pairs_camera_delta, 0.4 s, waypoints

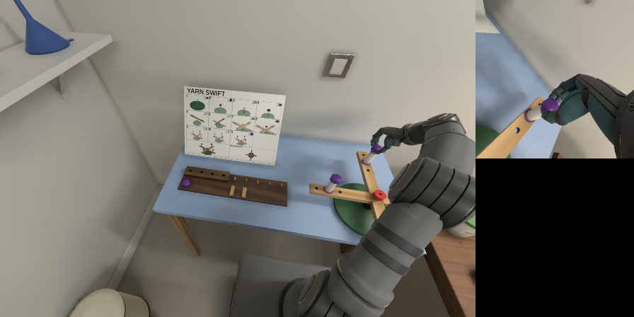R 504 -40 698, -1 62 78, 2 -78 62, 24, tips 13 20 104, 18 56 105, 4 57 105. Base. Camera 682, 0 -65 -76

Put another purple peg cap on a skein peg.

position x=-3 y=+3 z=+5 rotation rx=+0.0 ry=+0.1 rz=+0.0 grip=-15 thumb thumb_x=+1 thumb_y=+13 thumb_z=-3 index index_x=-1 index_y=-8 index_z=-2 middle middle_x=+1 middle_y=-5 middle_z=-2 | base forward=+0 left=+0 turn_left=+0.0
